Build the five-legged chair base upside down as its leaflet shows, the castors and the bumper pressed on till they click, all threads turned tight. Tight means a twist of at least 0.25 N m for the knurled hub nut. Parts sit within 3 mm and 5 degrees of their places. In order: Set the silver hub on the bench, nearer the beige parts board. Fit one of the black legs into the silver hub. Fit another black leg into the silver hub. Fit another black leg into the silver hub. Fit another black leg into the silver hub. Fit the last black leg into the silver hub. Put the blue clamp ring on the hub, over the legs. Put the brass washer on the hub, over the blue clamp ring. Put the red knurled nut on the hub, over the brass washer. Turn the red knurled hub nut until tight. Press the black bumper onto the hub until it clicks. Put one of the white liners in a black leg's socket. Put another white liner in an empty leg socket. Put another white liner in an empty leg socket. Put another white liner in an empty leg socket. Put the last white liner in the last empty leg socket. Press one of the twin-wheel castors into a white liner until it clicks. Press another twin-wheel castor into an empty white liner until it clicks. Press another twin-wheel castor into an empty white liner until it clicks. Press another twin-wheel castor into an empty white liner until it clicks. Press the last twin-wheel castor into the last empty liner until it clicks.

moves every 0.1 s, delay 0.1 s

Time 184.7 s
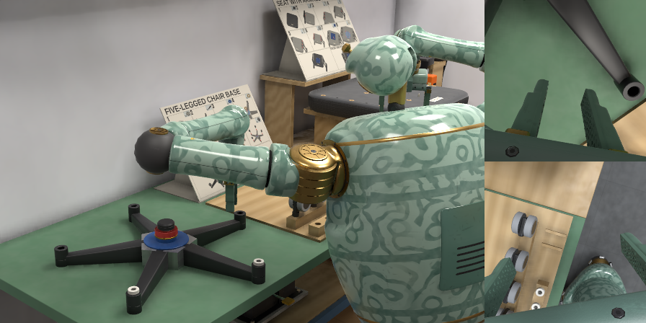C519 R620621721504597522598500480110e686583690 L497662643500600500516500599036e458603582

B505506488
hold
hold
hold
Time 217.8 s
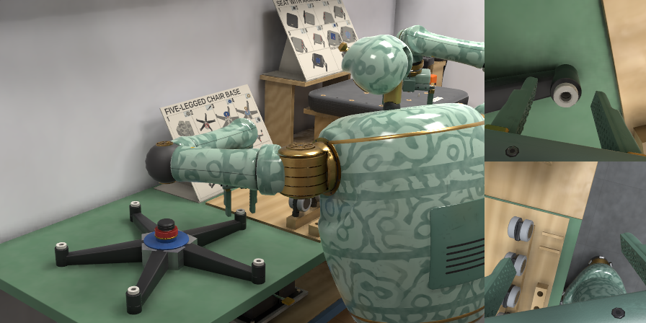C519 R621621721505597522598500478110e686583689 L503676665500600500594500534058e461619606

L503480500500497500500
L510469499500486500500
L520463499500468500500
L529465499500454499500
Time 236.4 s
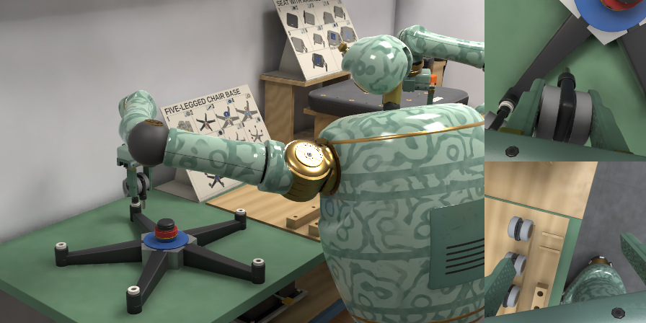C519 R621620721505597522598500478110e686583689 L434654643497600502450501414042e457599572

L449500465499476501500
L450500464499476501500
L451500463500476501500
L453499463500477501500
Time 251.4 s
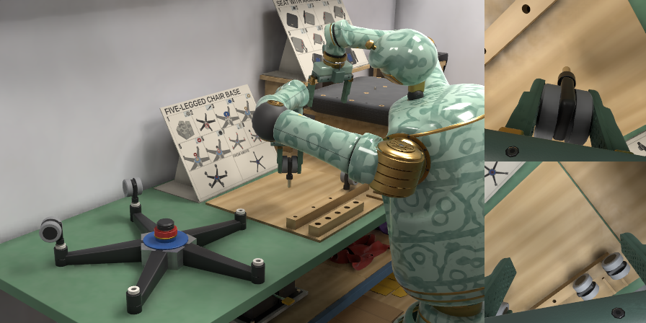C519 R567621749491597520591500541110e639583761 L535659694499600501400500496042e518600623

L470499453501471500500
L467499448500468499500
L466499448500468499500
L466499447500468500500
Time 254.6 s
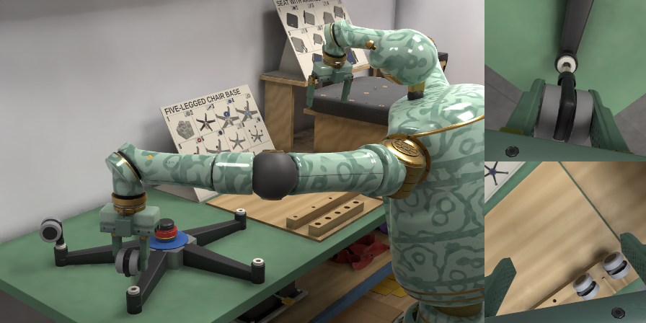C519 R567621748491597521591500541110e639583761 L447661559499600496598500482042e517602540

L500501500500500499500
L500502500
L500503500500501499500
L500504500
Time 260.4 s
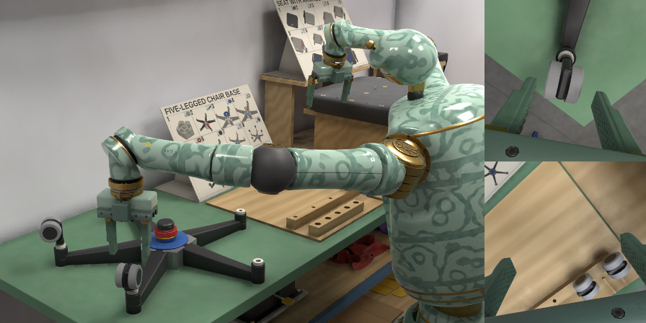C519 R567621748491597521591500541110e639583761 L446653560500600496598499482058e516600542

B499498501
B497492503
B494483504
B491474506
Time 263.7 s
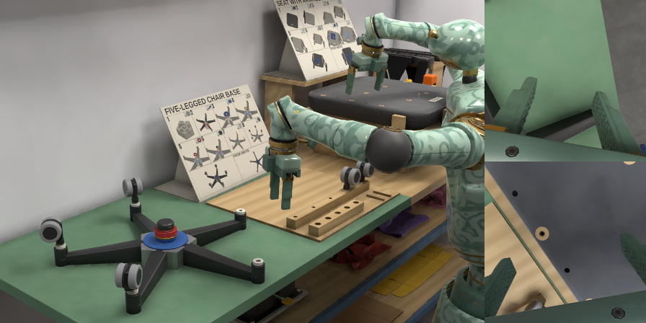C519 R601621790489597519586500551110e671583811 L530653633497600498518499402058e576600577

L532500551500544499500
L533500552500545499500
L533499552500545499500
L533500551500544499500
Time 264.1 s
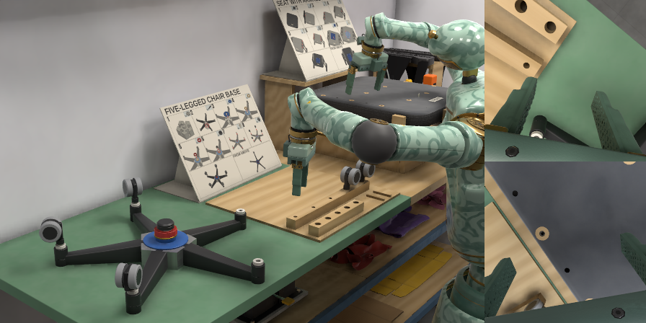C519 R601620790488597519586500551110e671583811 L544653655498600500454499411058e568599588

L533500551500545499500
L533500551500544499500
L533500551500544499500
L532500551500544500500
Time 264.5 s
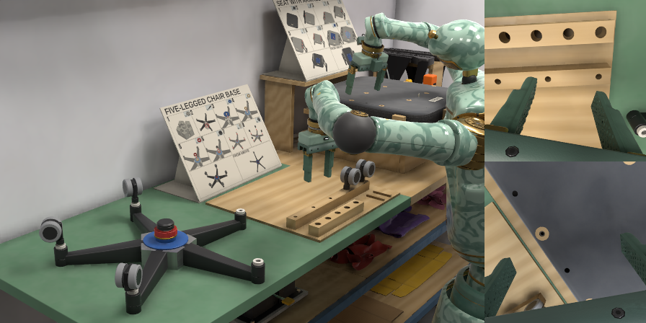C519 R601621790489597519586500551110e671583811 L557653676499600500409499458058e561599606

L532500551500544500500
L532501551500544500500
L532503550500544500500
L529505545500539500500
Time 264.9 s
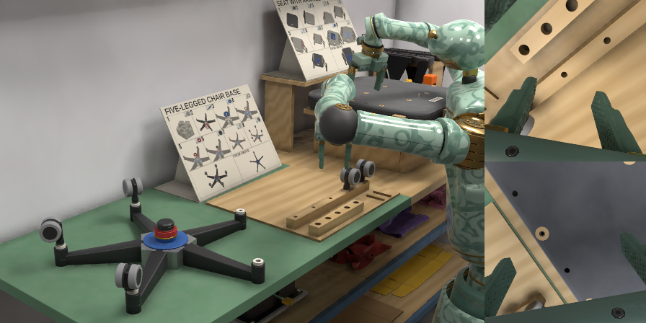C519 R601621790489597519586500551110e671583811 L571654698500600500403500523058e558602629

L525507539500533500500e504517545
L517509527500524500500e504519531
L510511516501514500500e503516518
L504508507501506500500
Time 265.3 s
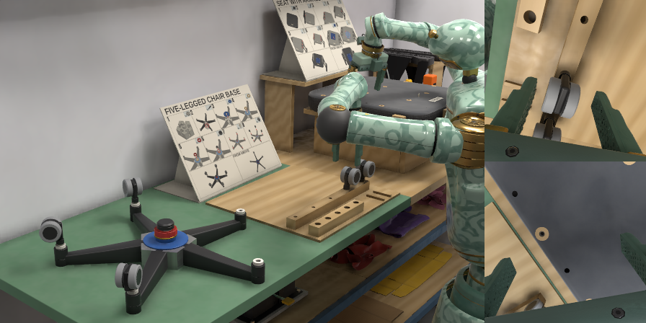C519 R601621790489597519586500551110e671583811 L580657712500600499421501562058e560609644

hold
hold
hold
hold
hold
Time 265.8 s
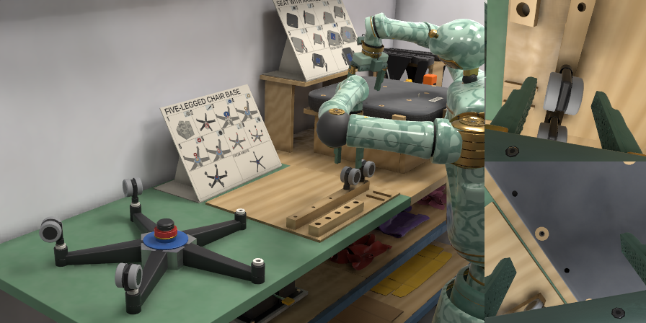C519 R601621790488597519586500551110e671583811 L581658713500600500423500564058e560610644

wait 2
L502503504
L504507508
L504513507
L502517502
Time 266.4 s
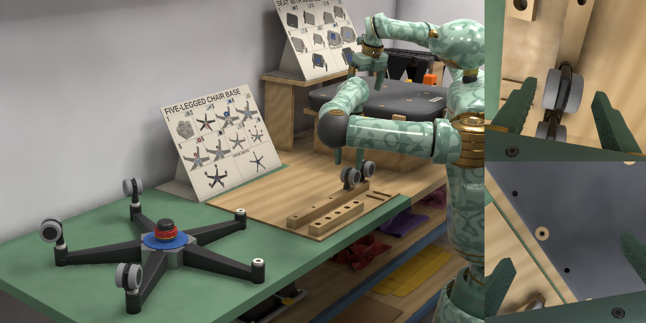C519 R601621790488597519586500551110e671583811 L582662716500600500423500564058e560612647

L500519499
L500519499
L501518500
L501515500
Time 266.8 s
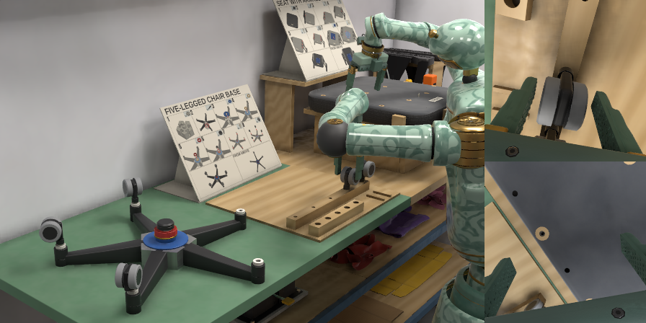C519 R601621790488597519586500551110e671583811 L582670716500600500423500564058e560618646

L500511500
L500507499
hold
hold
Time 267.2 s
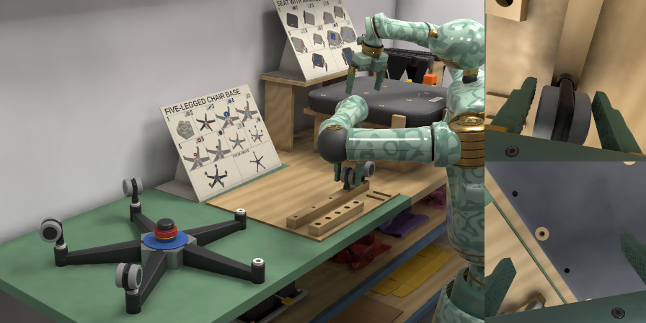C519 R601621790488597519586500551110e671583811 L582673716500600500423500564058e560621646

hold
L500499500500501500460
L500499500500501500460
L501500500500500500460
L501500500500499500490
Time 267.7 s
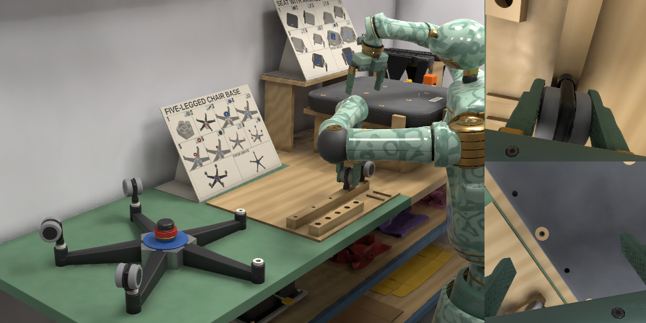C519 R601621790488597519586500551110e671583811 L582673716500600500424500565042e560621646

L501494500500500500490
L501482500500500500490
L501470500e499481501
L500463499
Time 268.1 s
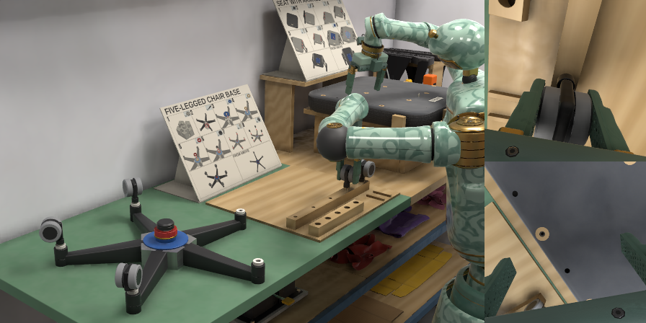C519 R601621790488597519586500551110e671583811 L582667716500600500423500564042e560616646

L492460494
L479459486500501500500
L466466478
L457480473500502499500
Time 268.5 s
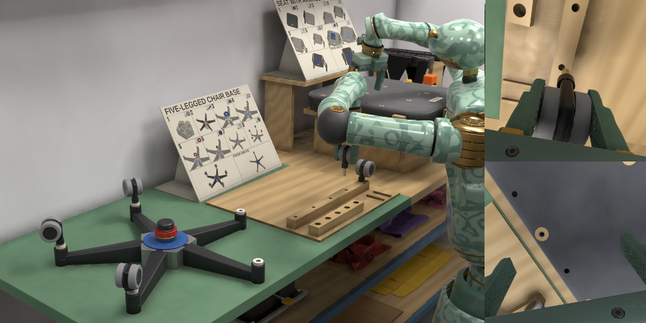C519 R601621790488597519586500551110e671583811 L576652712500600500424500565042e559605640

L452491469500502499500
L450497468500502500500
L450499469501502501500e498513471
L450499469501502501500e499513476
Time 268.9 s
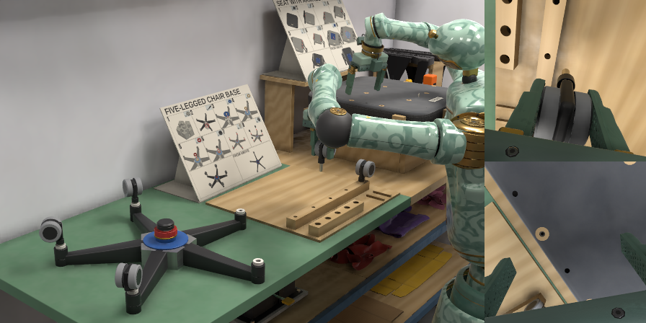C519 R601621790488597519586500551110e671583811 L555648699501600501426500567042e558608626

L451499469500502500500e500510480
L450500468500502500500
L451500469500502500500
L451499469500502501500
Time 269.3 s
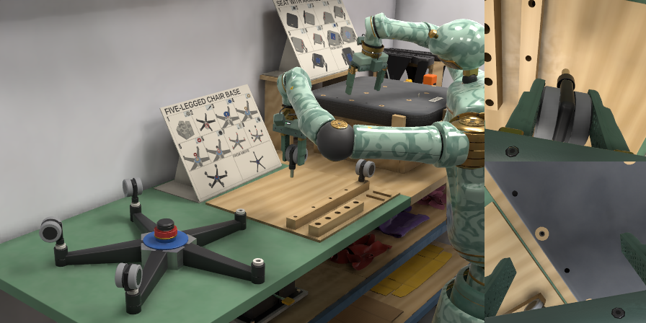C519 R601621790488597519586500551110e671583811 L531648684502600502428501570042e558611619

L451501469500502501500
L450504469
L455512472500501501500
L464521477500502501500
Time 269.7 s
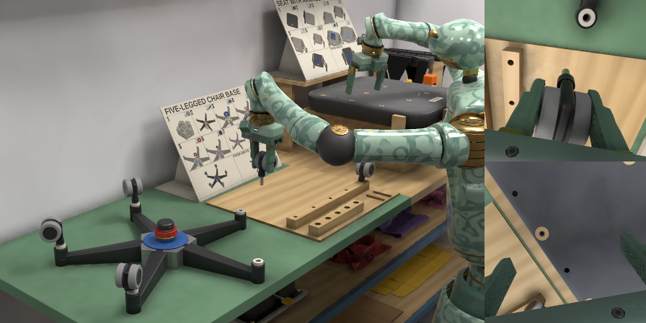C519 R601621790488597519586500551110e671583811 L512650673503600502430501571042e557614620

L476526485
L489524494
L496516498
hold
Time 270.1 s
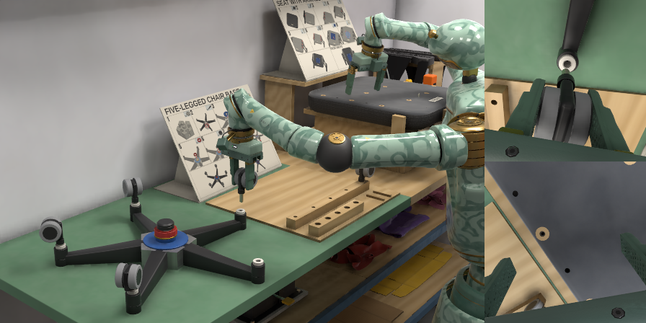C519 R601621790488597519586500551110e671583811 L504660667503600502431501572042e558620622

L501501501
hold
hold
hold
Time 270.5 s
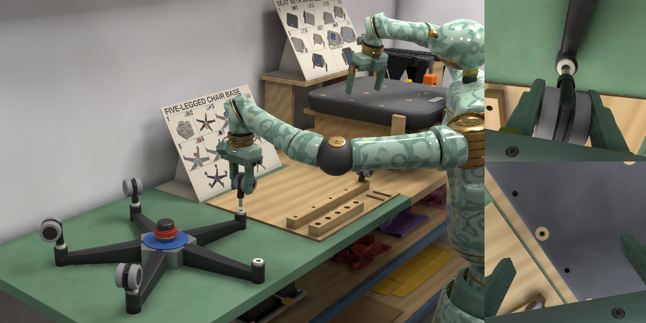C519 R601621790488597519586500551110e671583811 L504661668502600502431500572042e558620621

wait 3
L501501500501500501500
L501503500501501501500
L501505500501501501500
L501505500
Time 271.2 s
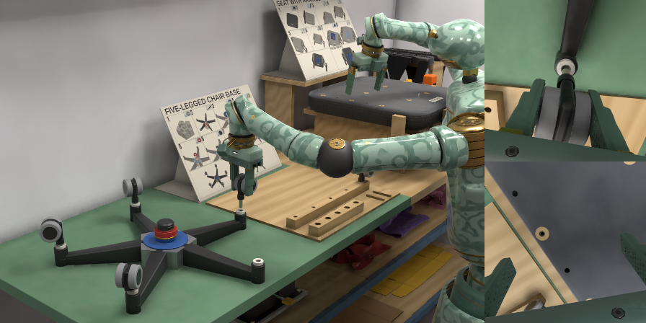C519 R601621790488597519586500551110e671583811 L504662668501600503432499573042e558621620

L501505500
L500505500
L500507500
L500508500
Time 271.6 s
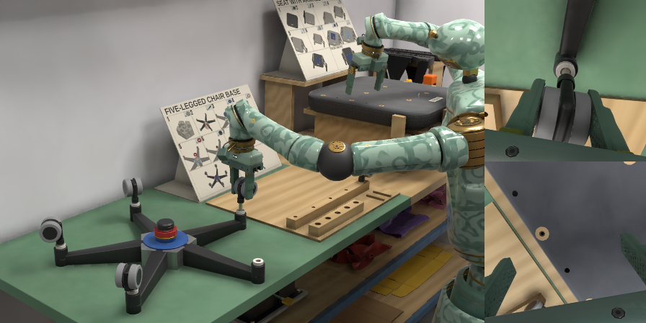C519 R601621790488597519586500551110e671583811 L504665668501600503431498573042e558623620

hold
hold
hold
L501503500
L500506500
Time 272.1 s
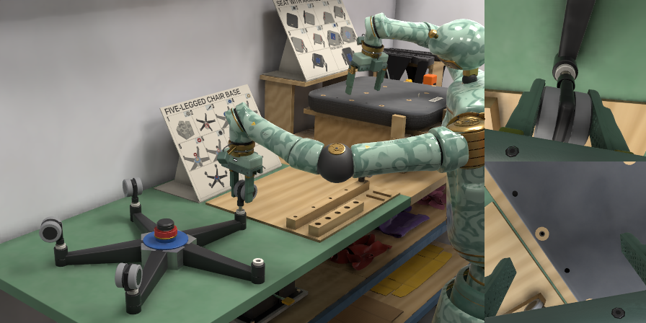C519 R601621790488597519586500551110e671583811 L504667668501600503432498573042e558624620

L500507500
L501506500
L501506500
L501507500
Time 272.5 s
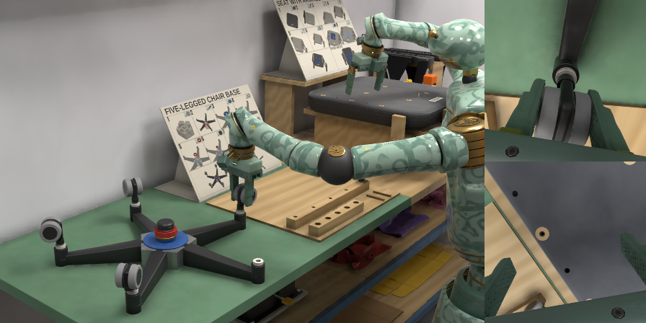C519 R601620790488597519586500551110e671583811 L504669668501600503431498573042e558625620

L501510500
L500511500
L501511500
hold
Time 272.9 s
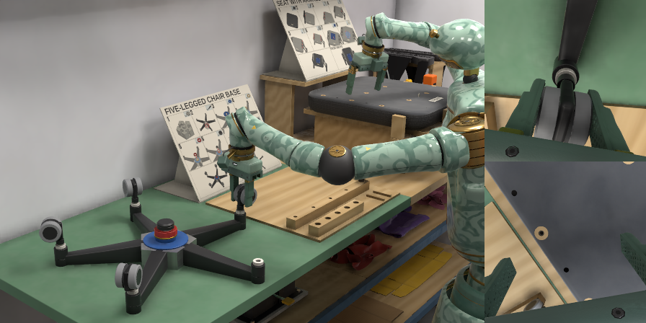C519 R602620790488597519586500551110e671583811 L504670668501600503432498573042e558625621

L501507500
L501503500
L501500500
L501497500
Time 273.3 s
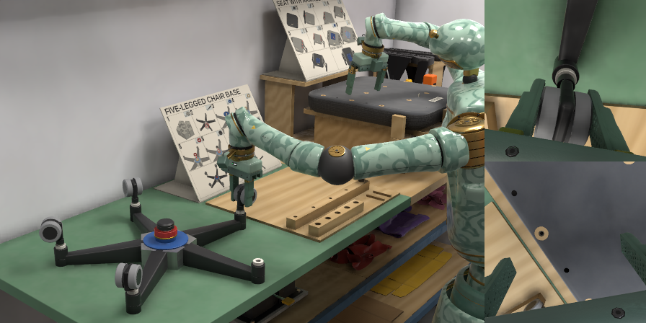C519 R601621790489597519586500551110e671583811 L503670668501600503431499573042e558625621

L501496500
L501495500
L501495500
hold
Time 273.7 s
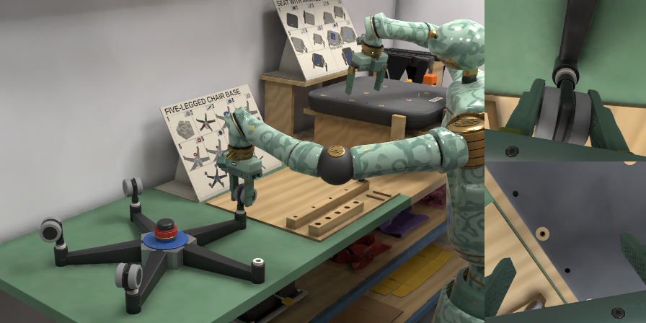C519 R601620790489597519586500551110e671583811 L504669668502600504432499573042e558625620

hold
L500499501
L500501501
hold
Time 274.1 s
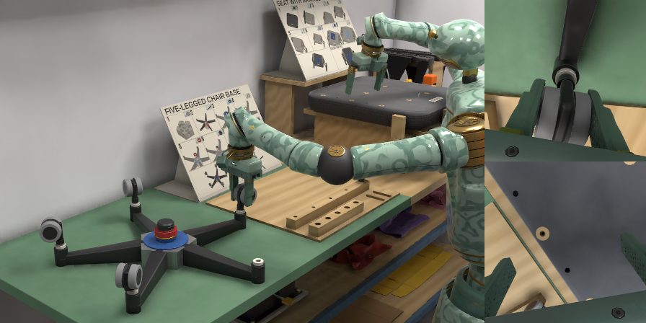C519 R601620790488597519586500551110e671583811 L503669668502600503431499573042e558625621

L501500500
hold
hold
L501500500500500500516
hold
